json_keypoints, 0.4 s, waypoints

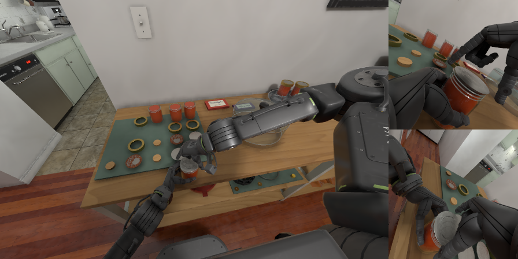R 377 -46 863, 0 0 -100, 57 82 0, 61, tips 12 -10 103, 12 90 104, 5 37 62, -9 35 54, -18 33 50. L 377 -43 808, 25 -92 -29, -97 -26 0, 65, tips 12 -3 105, 17 -82 106, 3 -79 105, -11 -78 102, -23 -77 91. Base. Head -11 45. Camera 132 -16 1280, 69 -13 -71, -19 -98 0
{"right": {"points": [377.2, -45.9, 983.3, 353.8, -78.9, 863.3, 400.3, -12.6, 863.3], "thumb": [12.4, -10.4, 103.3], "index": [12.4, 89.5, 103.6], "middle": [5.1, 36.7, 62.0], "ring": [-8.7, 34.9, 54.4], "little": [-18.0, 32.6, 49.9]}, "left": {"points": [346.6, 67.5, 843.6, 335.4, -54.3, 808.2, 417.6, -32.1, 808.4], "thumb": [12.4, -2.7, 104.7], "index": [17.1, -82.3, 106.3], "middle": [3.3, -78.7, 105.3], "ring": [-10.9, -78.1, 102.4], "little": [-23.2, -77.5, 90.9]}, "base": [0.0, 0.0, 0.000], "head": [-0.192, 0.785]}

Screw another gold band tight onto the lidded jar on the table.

{"right": {"points": [398.7, -21.3, 1002.8, 376.1, -54.7, 882.8, 420.6, 12.7, 882.8], "index": [12.5, 89.6, 103.9], "middle": [5.2, 36.9, 61.2], "ring": [-8.9, 34.1, 54.9], "little": [-17.7, 32.7, 49.6]}, "left": {"points": [346.6, 67.1, 843.3, 342.4, -52.7, 807.8, 410.2, -34.6, 807.9], "thumb": [11.7, -37.8, 98.8], "index": [17.1, -69.2, 108.6], "middle": [3.6, -65.0, 104.1], "ring": [-10.7, -72.9, 102.7], "little": [-23.3, -77.5, 91.2]}, "base": [0.0, 0.1, 0.000]}
